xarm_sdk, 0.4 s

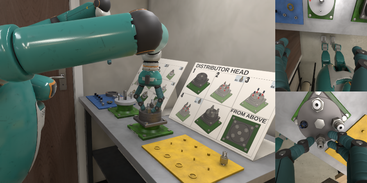R 518 -89 110, -1 1 -100, 68 -74 -1, 26, tips 0 -22 145, 12 21 147, -12 20 146. L 432 173 275, 0 0 -100, 0 -100 0, 126, tips 0 75 145, 12 -74 147, -12 -74 147. Base. Camera 109 -726 355, 48 85 -23, 87 -49 2
right.set_servo_cartesian([518.0, -89.2, 110.0, -179.3, -0.1, 42.6])
right.set_gripper_position(176)
right.move_thumb(0.0, -22.4, 144.9)
right.move_index(11.5, 21.3, 146.6)
right.move_middle(-11.5, 20.4, 146.2)
left.set_servo_cartesian([431.8, 172.6, 274.9, -179.8, 0.0, 0.1])
left.set_gripper_position(850)
left.move_thumb(0.0, 75.1, 145.4)
left.move_index(11.5, -74.1, 146.5)
left.move_middle(-11.5, -74.1, 146.5)
base.move(0.0, 0.0, 0.0)

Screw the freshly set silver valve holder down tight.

right.set_servo_cartesian([518.1, -89.5, 110.1, -179.3, -0.2, 42.5])
right.set_gripper_position(110)
right.move_thumb(0.0, -17.1, 144.9)
right.move_index(11.5, 14.2, 146.6)
right.move_middle(-11.5, 15.2, 146.3)
left.set_servo_cartesian([431.8, 172.7, 274.8, -179.8, 0.0, 0.1])
